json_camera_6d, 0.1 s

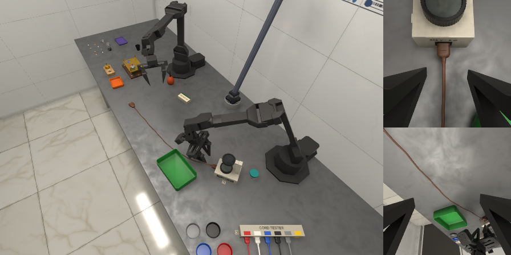R -184 -235 1088, 14 90 41, 97 -21 13, 66. L 68 140 973, 40 74 55, -45 68 -58, 41. Camera 926, 2 -62 -78
{"right": {"position": [-0.184, -0.235, 1.088], "rotation": [-0.206, -0.384, 0.900, 0.969, -0.208, 0.133], "gripper": 0.066}, "left": {"position": [0.068, 0.140, 0.973], "rotation": [0.799, 0.010, -0.601, -0.447, 0.677, -0.584], "gripper": 0.041}}

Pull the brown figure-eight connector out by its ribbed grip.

{"right": {"position": [-0.195, -0.240, 1.090], "rotation": [-0.244, -0.347, 0.905, 0.956, -0.243, 0.165], "gripper": 0.066}, "left": {"position": [0.072, 0.148, 0.979], "rotation": [0.795, 0.005, -0.606, -0.449, 0.677, -0.584], "gripper": 0.041}}
